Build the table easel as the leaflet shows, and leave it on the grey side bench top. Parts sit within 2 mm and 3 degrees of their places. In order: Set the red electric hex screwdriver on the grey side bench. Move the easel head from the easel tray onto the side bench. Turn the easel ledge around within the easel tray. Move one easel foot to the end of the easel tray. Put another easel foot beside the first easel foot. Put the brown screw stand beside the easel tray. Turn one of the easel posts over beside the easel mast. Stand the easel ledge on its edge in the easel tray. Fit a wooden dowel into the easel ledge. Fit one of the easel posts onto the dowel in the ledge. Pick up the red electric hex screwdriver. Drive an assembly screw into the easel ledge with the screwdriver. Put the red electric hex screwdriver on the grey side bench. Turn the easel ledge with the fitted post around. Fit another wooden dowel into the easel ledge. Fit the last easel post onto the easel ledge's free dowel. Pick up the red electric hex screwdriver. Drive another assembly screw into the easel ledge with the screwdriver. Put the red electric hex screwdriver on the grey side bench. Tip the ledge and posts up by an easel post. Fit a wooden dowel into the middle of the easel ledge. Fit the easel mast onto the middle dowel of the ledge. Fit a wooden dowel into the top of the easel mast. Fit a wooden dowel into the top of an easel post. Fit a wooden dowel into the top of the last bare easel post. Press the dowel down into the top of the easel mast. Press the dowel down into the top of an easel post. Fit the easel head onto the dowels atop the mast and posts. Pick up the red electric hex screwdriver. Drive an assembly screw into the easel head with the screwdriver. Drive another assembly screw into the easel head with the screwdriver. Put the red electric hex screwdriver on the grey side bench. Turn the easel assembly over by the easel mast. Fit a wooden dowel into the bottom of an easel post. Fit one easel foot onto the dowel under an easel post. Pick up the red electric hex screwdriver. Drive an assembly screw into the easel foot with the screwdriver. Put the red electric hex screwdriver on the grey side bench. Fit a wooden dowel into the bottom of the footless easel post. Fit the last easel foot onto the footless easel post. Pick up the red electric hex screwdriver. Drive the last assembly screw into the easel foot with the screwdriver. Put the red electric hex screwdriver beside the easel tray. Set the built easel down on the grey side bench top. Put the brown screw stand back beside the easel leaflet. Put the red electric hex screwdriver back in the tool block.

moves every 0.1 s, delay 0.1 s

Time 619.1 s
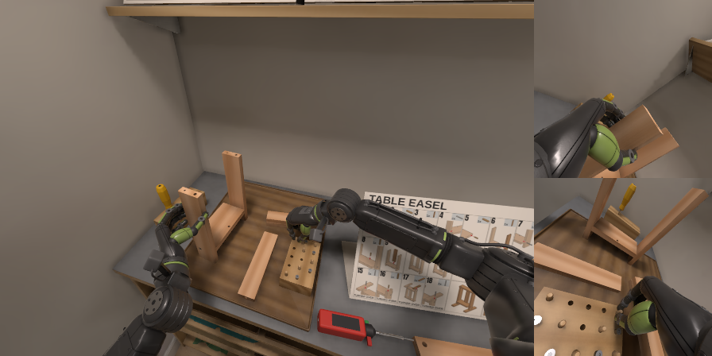C538 R521641354499600500421500561000t515537625i517556626m506545563r490542556l478542550e601592293 L452601345544499590590500456053t515487625i521419625m504419625r488418622l473424609e411628234 E487538

Rt500495500i499506500m500500502r500499502l500499501
Rt501495500i499506500r500497503l501497503
Rt500498500i498505500m500499507r500499506l500499504
Ri498503499m500499504r500499504l500499503
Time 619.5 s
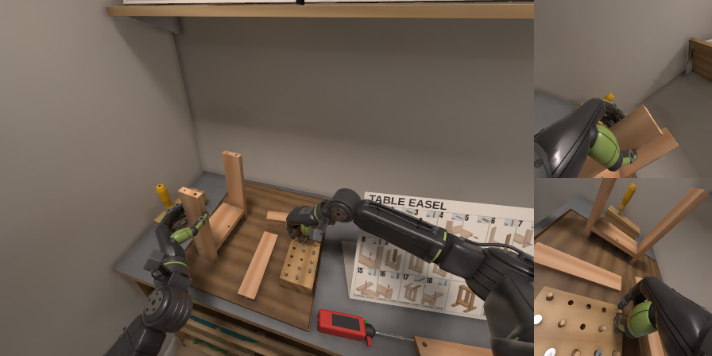C538 R521641354500600500421500561006t515532625i517562626m506545565r490540558l478540553e601592293 L452601345544499590590500456053t515487625i521419625m504419625r488418622l473424609e411628234 E487538

Rt500501500i499499500m500498505r500500503l501499505
Ri500498500m500499504r500500502l501499504
Rr500500502l501500504
Rm500500502r500500502l500500502
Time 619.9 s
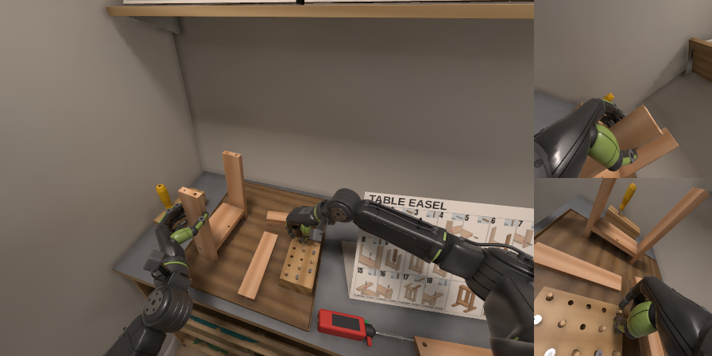C538 R521641354500600500421500561005t515532625i515562626m506542572r490540563l479539558e601592293 L452601345544499590590500456053t515487625i521419625m504419625r488418622l473424609e411628234 E487538

Rm500501502r500500502
R499499499r500500502
R499502497
R499503496500500499500
R499504497t501500500
